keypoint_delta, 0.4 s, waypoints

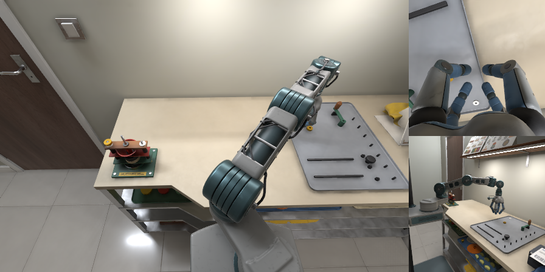R 418 644 601, 0 100 -1, -52 1 85, 38, tips 0 -29 157, 28 0 157, 0 28 157, -28 0 157. Base. Head -3 52. Camera 732, 0 78 62, 100 0 0

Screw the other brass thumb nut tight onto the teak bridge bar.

R584531518514500507486499496t500500500i500500500m500500500r499500500 B500500500 E500500
